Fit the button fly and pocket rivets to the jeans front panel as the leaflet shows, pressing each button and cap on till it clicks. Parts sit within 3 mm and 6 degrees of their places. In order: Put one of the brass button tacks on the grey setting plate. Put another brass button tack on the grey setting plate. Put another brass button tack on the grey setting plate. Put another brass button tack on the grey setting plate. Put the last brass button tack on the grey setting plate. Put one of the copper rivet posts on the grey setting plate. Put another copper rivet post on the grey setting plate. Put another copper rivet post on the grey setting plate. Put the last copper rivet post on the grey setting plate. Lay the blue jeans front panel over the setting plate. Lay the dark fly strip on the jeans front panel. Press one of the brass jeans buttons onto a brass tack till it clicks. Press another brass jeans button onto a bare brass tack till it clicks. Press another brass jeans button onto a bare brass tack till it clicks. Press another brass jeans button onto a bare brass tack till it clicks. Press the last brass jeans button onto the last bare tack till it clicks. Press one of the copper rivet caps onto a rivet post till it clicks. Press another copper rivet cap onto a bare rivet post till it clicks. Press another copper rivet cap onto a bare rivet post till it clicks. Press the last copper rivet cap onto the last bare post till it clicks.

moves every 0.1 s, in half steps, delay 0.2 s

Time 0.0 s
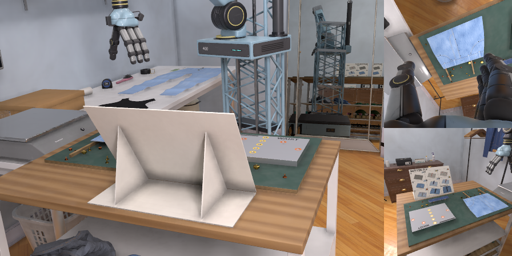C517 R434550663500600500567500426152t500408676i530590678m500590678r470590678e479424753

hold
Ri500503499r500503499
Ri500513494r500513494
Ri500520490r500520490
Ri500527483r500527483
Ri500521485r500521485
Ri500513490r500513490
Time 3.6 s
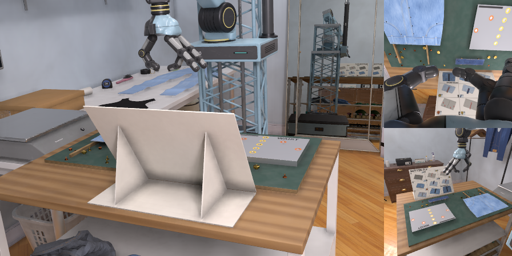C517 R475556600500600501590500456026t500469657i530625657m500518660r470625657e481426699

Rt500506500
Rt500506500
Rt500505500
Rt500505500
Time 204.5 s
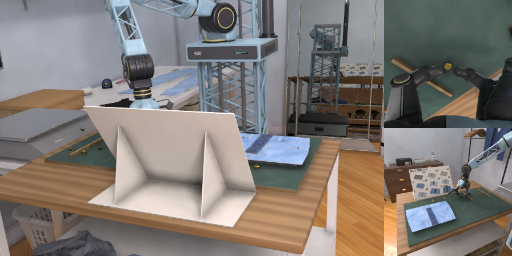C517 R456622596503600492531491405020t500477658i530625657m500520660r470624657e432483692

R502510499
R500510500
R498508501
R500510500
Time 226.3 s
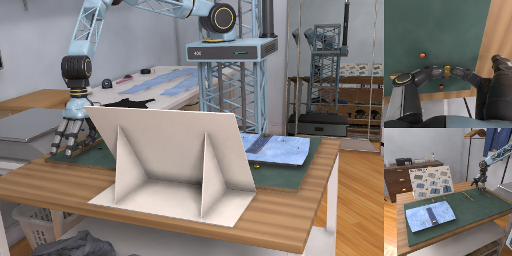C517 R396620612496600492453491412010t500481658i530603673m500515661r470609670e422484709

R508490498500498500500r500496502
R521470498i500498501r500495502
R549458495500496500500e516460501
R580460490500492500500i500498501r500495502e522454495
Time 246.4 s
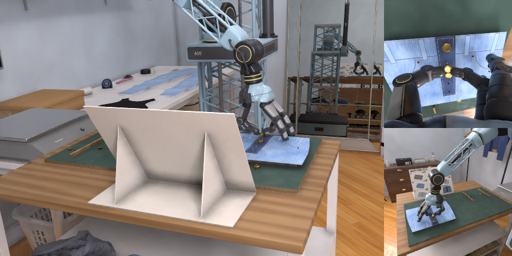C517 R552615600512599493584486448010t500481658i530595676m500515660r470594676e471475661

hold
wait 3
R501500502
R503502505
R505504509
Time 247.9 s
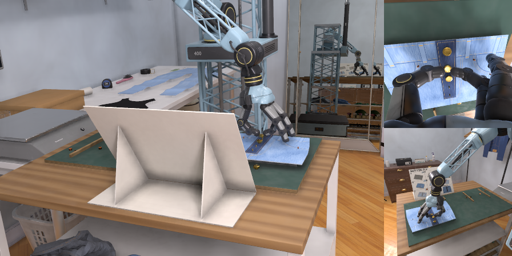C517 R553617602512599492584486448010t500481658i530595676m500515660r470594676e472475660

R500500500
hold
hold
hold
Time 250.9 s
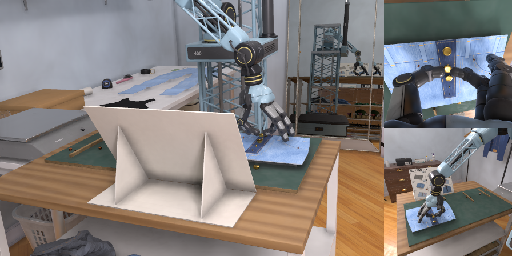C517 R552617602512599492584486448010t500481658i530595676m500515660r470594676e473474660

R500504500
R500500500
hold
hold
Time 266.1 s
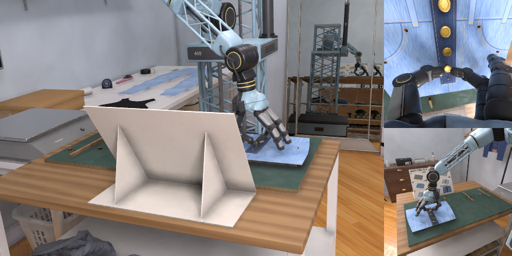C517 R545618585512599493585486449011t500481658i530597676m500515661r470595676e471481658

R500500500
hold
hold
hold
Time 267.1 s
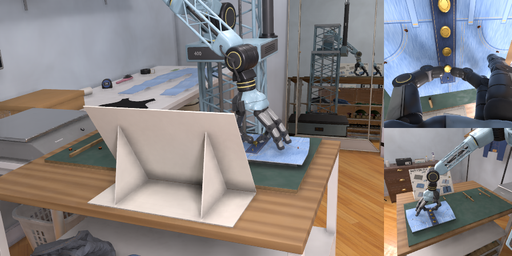C517 R545617585512599493585486449011t500481658i530597676m500515660r470595676e471480658

R493494490
R494498492
R496500493
R497500495
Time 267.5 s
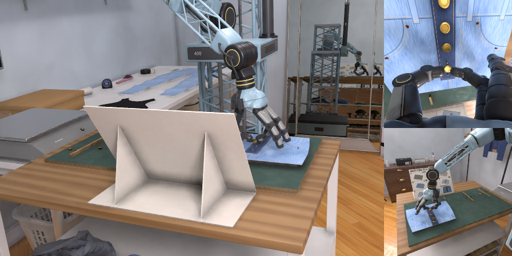C517 R544615583512599493585486449011t500481658i530597676m500515660r470595676e471481658

hold
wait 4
R501500502
R504502507
R506504511
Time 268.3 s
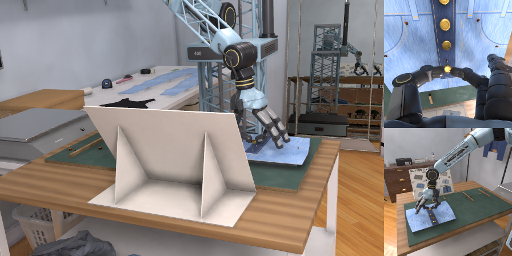C517 R543615582512599493585486449011t500481658i530597676m500515660r470595676e471481658

R506504511
R505502509
R504504507
R502506504
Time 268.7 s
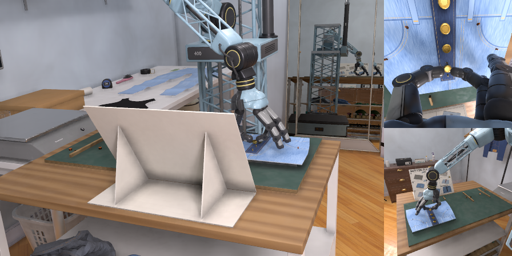C517 R544616584512599493585486449011t500481658i530597676m500515660r470595676e471480658

R501506502
R500506500
R500504500
R500504500
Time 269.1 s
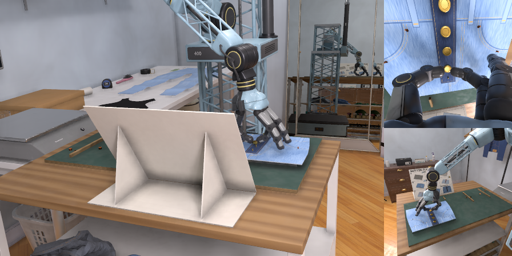C517 R545617585512599493585486449011t500481658i530597676m500515660r470595676e472480658

R500504500
R500506500
R500500500
hold
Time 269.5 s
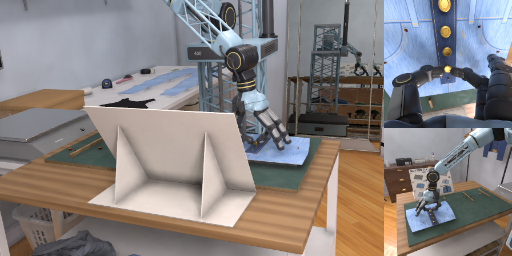C517 R545618585512599493585486449011t500481658i530597676m500515660r470595676e472481658

hold
hold
hold
hold
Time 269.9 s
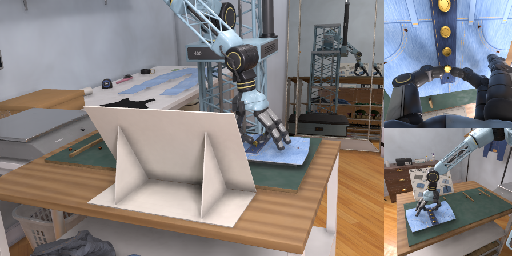C517 R545618585512599493585486449011t500481658i530597676m500515660r470595676e472481658

R500494500
R500490500
R497488495
R494490492
R493494490
R494498492
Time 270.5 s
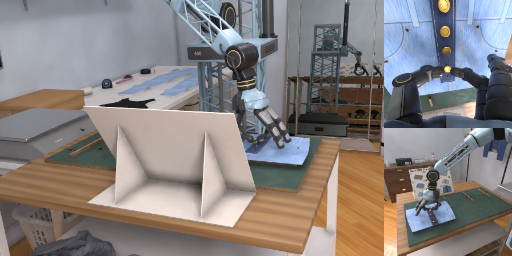C517 R544616584512599493585486449011t500481658i530597676m500515660r470595676e472480658

R497500495
R498500496
hold
hold
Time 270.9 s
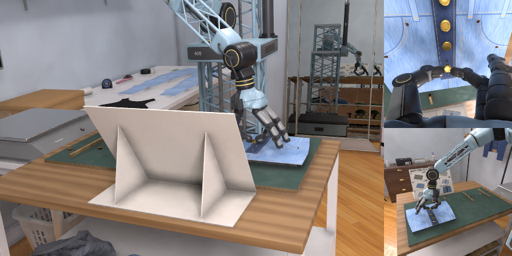C517 R543615582512599493585486449011t500481658i530597676m500515660r470595676e471480658

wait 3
R501500502
R503502505
R505502509
R506504511
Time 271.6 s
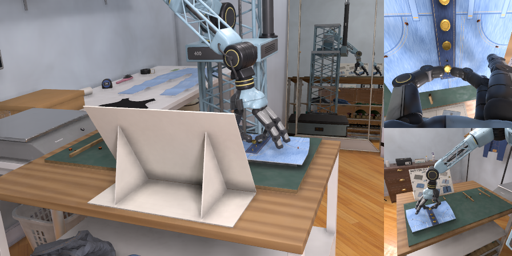C517 R544616583512599493585486449011t500481658i530597676m500515660r470595676e471480658

R506504511
R504504507
R502506504
R500506500
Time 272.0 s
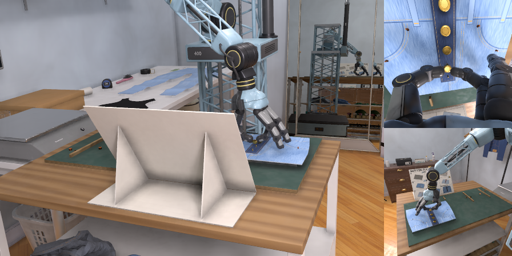C517 R545616585512599493585486449011t500481658i530597676m500515660r470595676e472479658

R500506500
R500504500
R500504500
R500504500
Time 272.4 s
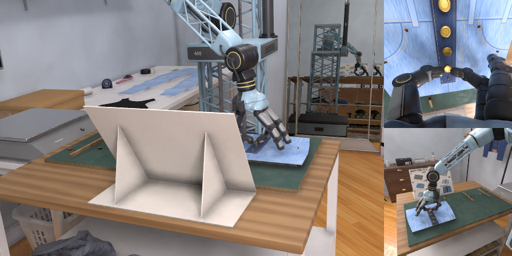C517 R545618585512599493585486449011t500481658i530597676m500515660r470595676e472480658

R500506500
R500500500
hold
hold
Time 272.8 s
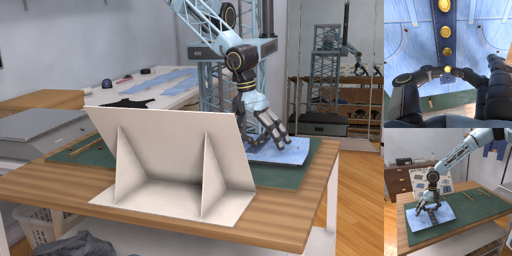C517 R545618585512599493585486449011t500481658i530597676m500515660r470595676e472480658

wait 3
R498496501
R498490501
R497488495
R495488491
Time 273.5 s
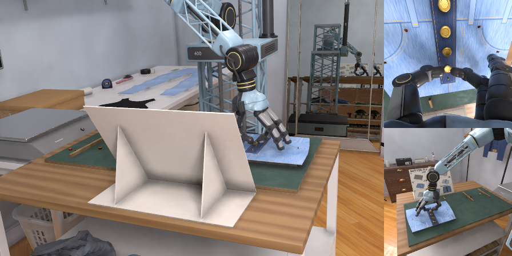C517 R545617585512599493585486449011t500481658i530597676m500515660r470595676e472479658

R494494489
R494498492
R495500496
R498500496
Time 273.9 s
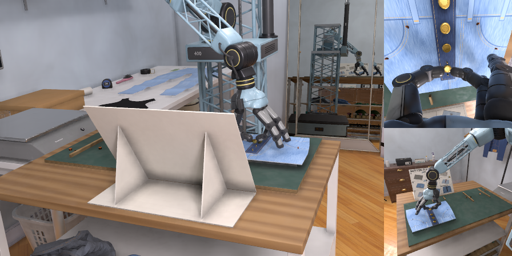C517 R544615583512599493585486449011t500481658i530597676m500515660r470595676e472479658

hold
hold
hold
hold
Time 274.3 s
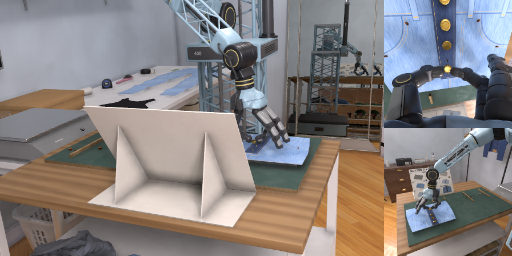C517 R543615582512599493585486449011t500481658i530597676m500515660r470595676e472480658

hold
R501500502i500499500m500490495
R503502505
R505502509
R507504510i500499500
R507504510
R506504508
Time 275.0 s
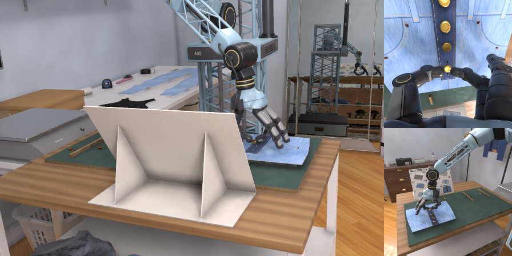C517 R544616583512599493585486449011t500481658i530596676m500515660r470595676e472479658

R502504504
R500506500
R500506500
R500504500
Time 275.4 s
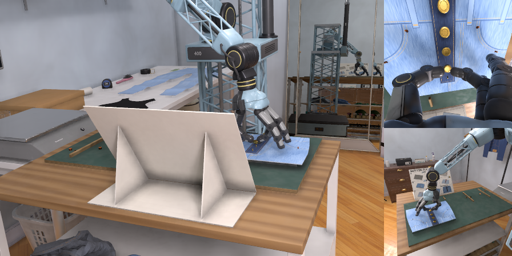C517 R545617585512599493585486449011t500481658i530595676m500515660r470595676e473479658

R498504501
R498504501
R500506500
hold
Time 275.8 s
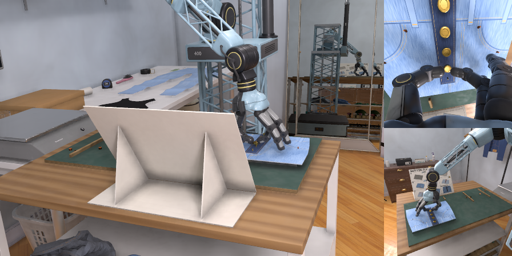C517 R545618585512599493585486449011t500481658i530595676m500515660r470595676e473480658

R500504500
R498504501
R500504500
R500506500
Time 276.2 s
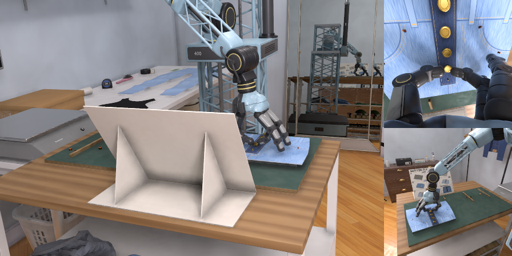C517 R545619585512599493585486449011t500481658i530595676m500515660r470595676e473480657

R500500500
hold
hold
hold
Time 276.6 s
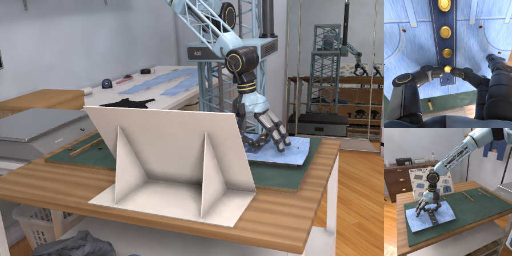C517 R545619585512599493585486449011t500481658i530595676m500515661r470595676e473480657

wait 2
Rt500506497m500491496
Rt500503499m500496499
Rt500499500m500501500
hold
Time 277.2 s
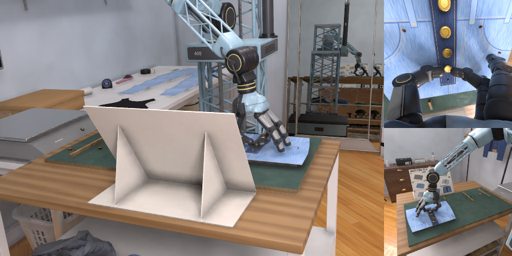C517 R545619585512599493585486449011t500481658i530595676m500515661r470595676e473480657

Rt500498500
Rm500502500
Rt500497500i500510495m500504500r500510495
Ri500519489m500505500r500517491
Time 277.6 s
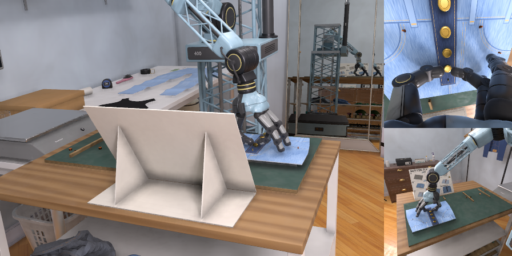C517 R545619585512599493585486449013t500479658i530595676m500516661r470595676e473480657

Ri500520488r500517490
Ri500518488r500516489
R500498500i500511492r500514490
R500496500i500507494m500500499r500510492
